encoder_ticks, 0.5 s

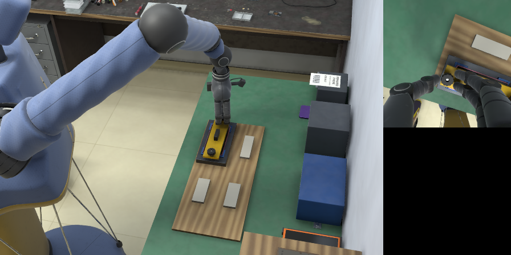R joints 126 -2 -130 100 -44 29 -78, 711 146 890, 0 1 -100, -3 -100 -1, 30, tips 0 -27 176, 15 26 178, -15 25 178. Torso joints 566. Camera 577 -1273 2140, 1 74 -68, 100 -6 -5
3485,2030,573,3184,1544,2381,1163,30,0,-27,176,15,26,178,-15,25,178,566

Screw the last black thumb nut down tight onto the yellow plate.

3547,1978,478,3197,1692,2413,561,30,0,-27,176,15,26,178,-15,25,178,567
